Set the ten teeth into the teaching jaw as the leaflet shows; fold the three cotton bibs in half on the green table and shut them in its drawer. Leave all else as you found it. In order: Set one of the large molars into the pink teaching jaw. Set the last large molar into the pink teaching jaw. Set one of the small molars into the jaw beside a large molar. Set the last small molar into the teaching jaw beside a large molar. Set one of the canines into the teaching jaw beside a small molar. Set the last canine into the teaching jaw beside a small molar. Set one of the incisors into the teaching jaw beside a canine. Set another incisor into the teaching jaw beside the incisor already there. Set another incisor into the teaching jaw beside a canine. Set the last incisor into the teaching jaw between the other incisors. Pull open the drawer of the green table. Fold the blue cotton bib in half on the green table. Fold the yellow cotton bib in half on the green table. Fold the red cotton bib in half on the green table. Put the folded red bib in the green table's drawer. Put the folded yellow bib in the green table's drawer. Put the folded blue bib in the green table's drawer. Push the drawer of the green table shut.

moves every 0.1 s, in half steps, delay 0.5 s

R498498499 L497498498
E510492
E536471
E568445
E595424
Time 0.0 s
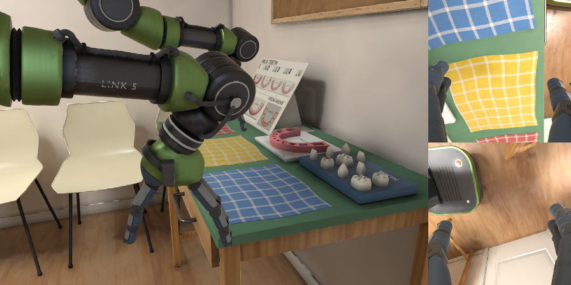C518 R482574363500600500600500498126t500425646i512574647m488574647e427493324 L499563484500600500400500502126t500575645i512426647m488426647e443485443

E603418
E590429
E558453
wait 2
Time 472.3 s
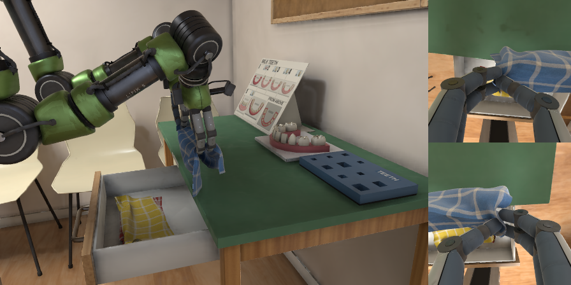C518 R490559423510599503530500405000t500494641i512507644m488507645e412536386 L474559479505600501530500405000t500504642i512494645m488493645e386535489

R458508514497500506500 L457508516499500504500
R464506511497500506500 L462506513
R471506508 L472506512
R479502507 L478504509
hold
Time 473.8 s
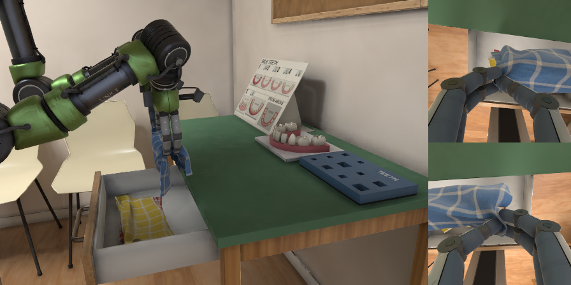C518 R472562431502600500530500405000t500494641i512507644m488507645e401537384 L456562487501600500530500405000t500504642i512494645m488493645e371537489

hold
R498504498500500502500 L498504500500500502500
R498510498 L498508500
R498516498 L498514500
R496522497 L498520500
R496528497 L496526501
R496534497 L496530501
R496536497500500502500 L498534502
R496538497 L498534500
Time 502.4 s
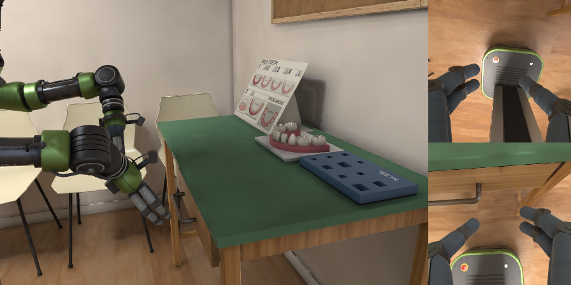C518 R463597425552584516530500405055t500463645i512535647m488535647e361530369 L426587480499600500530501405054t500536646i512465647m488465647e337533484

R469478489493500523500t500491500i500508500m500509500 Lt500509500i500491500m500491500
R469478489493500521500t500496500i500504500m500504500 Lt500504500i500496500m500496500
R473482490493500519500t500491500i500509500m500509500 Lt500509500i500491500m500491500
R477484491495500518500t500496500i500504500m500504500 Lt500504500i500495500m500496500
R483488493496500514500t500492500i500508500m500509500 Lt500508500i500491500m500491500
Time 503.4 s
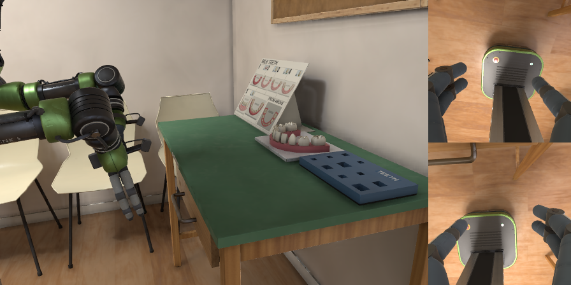C518 R449588420521597507530500405089t500446646i512553647m488553647e362530369 L426587480499600500530501405089t500554646i512448647m488447647e337533484

hold
hold
hold
hold
hold
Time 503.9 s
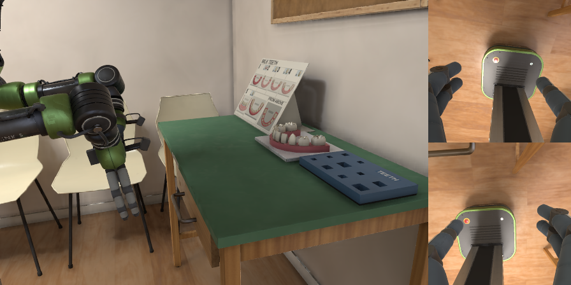C518 R447587419517598505530500405100t500441646i512558647m488558647e362531370 L426587480499600500530501405100t500559646i512442647m488441647e337533484

hold
hold
hold
hold
hold
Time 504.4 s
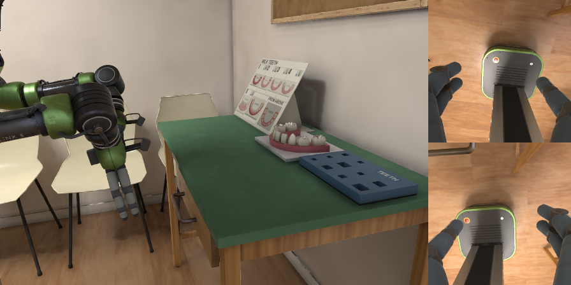C518 R447587419517598505530500405100t500441646i512558647m488558647e362531370 L426587480499600500530501405100t500559646i512442647m488441647e337533484

hold
hold
hold
hold
hold
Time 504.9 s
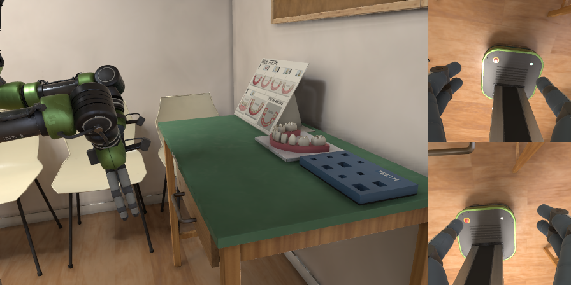C518 R447587419517598505530500405100t500441646i512558647m488558647e362531370 L426587480499600500530501405100t500559646i512442647m488441647e337533484

done
